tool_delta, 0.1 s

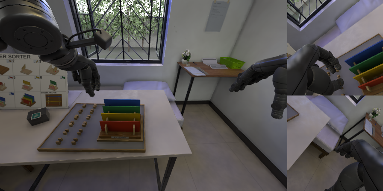R 294 155 240, 0 100 0, -12 0 99, 96, tips 15 -12 123, 21 106 124, 4 106 125, -13 107 122, -28 104 102. L -163 190 319, 2 100 7, 9 7 -99, 18, tips 15 -31 124, 24 -63 125, 7 -63 125, -10 -41 66, -21 -39 59. Base. Camera 432, 2 54 84, 100 -3 0

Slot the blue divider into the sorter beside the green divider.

R500500500 L493506492500500500501t500500500i500500500m500500500r500500500l501500499
